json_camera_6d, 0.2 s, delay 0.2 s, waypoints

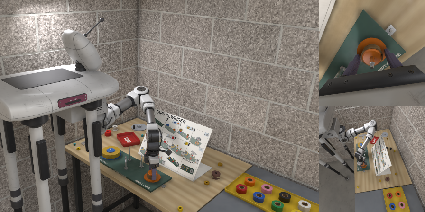R -37 361 1696, -3 93 36, 19 36 -91, 71. Base. Camera 996, 3 -93 -36
{"arm": {"position": [-0.037, 0.361, 1.696], "rotation": [0.981, -0.043, 0.192, 0.194, 0.363, -0.911], "gripper": 0.071}, "base": [0.000, 0.000, 0.000]}

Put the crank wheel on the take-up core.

{"arm": {"position": [-0.035, 0.287, 1.667], "rotation": [0.981, -0.045, 0.191, 0.194, 0.363, -0.911], "gripper": 0.067}, "base": [0.000, 0.000, 0.000]}
